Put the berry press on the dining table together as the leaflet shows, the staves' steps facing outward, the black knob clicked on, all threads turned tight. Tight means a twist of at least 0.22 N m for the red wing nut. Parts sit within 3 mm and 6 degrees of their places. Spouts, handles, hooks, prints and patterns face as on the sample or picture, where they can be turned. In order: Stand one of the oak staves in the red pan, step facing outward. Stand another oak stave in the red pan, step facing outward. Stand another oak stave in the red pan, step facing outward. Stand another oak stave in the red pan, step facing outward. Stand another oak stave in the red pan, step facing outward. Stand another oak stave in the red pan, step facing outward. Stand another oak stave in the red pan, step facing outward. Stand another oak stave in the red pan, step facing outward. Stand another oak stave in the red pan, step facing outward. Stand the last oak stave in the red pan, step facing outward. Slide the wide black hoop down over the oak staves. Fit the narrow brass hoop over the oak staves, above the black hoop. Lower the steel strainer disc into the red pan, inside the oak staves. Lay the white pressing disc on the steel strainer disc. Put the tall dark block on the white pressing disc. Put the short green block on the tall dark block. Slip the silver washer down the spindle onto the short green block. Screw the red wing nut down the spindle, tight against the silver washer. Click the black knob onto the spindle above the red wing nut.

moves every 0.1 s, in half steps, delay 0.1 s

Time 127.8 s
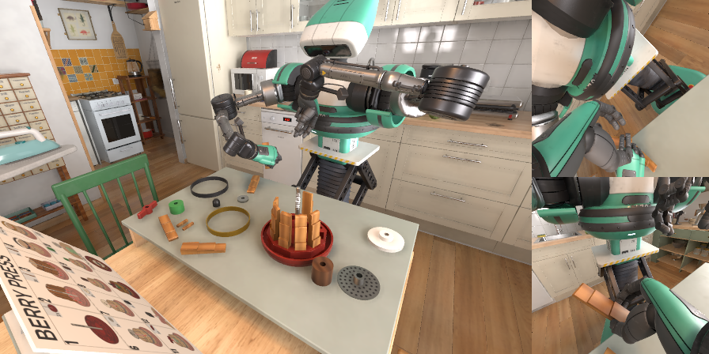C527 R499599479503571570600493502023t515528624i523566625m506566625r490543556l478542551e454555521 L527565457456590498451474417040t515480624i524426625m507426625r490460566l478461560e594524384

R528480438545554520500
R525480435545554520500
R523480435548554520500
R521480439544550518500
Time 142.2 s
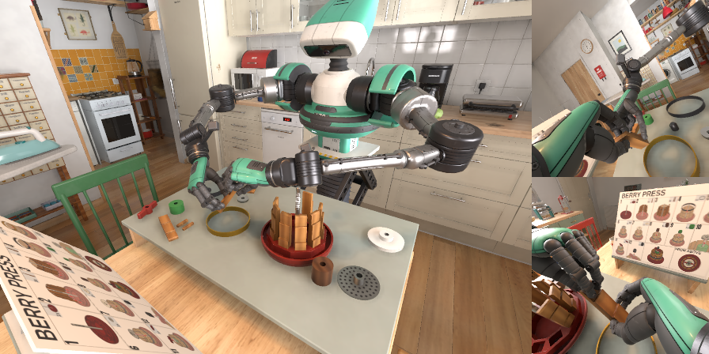C527 R466595400563576484461513409023t515528624i523566625m506566625r490543556l478541550e454544513 L478582392453582533580555476007t515467625i524445626m507445626r490460566l478461560e601552383

Rt500505499i500498500m500497499 Lt502482493i498507496m499507495r500500497l501500497
Rt500499500i500501500m500501500 Lt503477491i497510495m499510494
Rt500499500m500501500 Lr500500497
Rt500498500i500502500m500502500 Lt502479492i498511496m499510495r500500497l500500498
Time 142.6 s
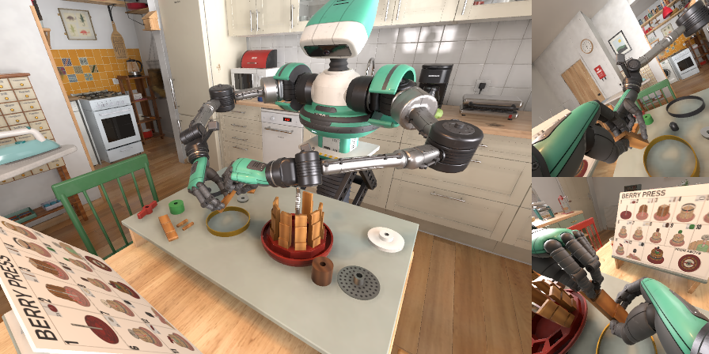C527 R466594400563576484461513409025t515527624i524567625m506567625r490543556l478541550e454544513 L478582392453582533580555476004t515465624i524446625m506446625r490460564l479461557e601552383

Rt500498500i500502500m500502500 Ll500500498
Rt500494500i500506500m500506500r500499501l500499501 Lr500500497l501499498
Rt500492500i500507500m500508500r500499502l500499503 Lr500500497l501499498
Rr500498506l501498506
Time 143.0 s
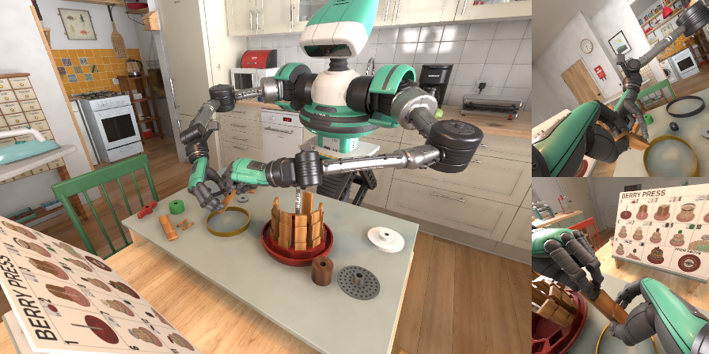C527 R466595400563576484461513409031t515524624i524570625m506570626r490543556l478541551e454544513 L478582392453582533580555476004t515465624i524446625m506446625r490460561l479460555e601552383

Rr500499504 Lr500499497l500500498
Ri500501500r500499507
Rr500499505l500500502
Rr500499503 Lr499499499l500499499
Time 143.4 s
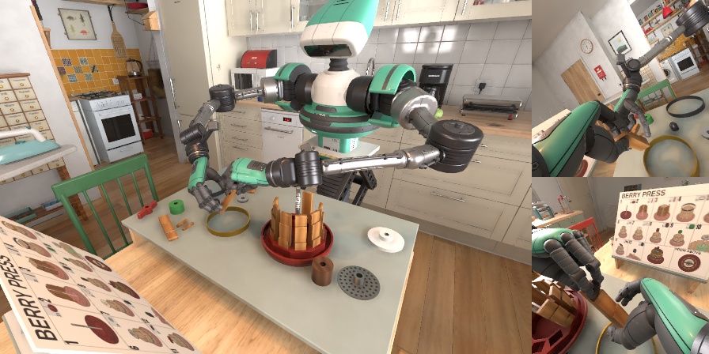C527 R466595400563576484461513409043t515518624i524576625m506576626r490541562l478539556e454544513 L478582392453582533580555476004t515465624i524446625m506446625r491459557l479460553e601552383

Rr500500502l500500502
R500498500
R497494500l501500502 Lr500499499l500499499
R493490501
R484484504
